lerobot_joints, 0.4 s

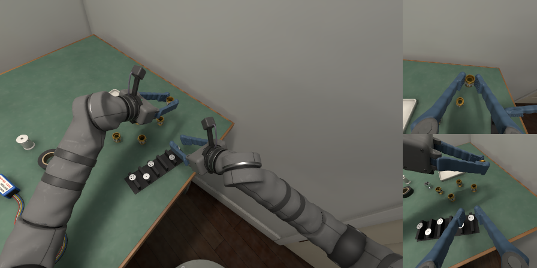R joints 36 -3 -61 96 32 -80 -130, 526 232 67, 57 54 -62, 69 -73 0, 24. L joints 19 40 -8 100 -127 64 -45, 648 280 116, 70 -55 -47, -62 -79 0, 23. Camera 199 246 601, 57 -12 -81, 4 -98 17
{"right_j1.pos": 36.1, "right_j2.pos": -3.0, "right_j3.pos": -61.4, "right_j4.pos": 96.3, "right_j5.pos": 32.2, "right_j6.pos": -79.7, "right_j7.pos": -129.6, "right_grip.pos": 19, "left_j1.pos": 18.6, "left_j2.pos": 39.5, "left_j3.pos": -8.2, "left_j4.pos": 100.3, "left_j5.pos": -127.0, "left_j6.pos": 63.5, "left_j7.pos": -45.5, "left_grip.pos": 19}

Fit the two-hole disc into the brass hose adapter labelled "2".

{"right_j1.pos": 35.3, "right_j2.pos": -3.2, "right_j3.pos": -62.2, "right_j4.pos": 92.5, "right_j5.pos": 29.4, "right_j6.pos": -74.6, "right_j7.pos": -131.3, "right_grip.pos": 19, "left_j1.pos": 18.6, "left_j2.pos": 39.6, "left_j3.pos": -8.1, "left_j4.pos": 100.3, "left_j5.pos": -127.0, "left_j6.pos": 63.5, "left_j7.pos": -45.5, "left_grip.pos": 12}
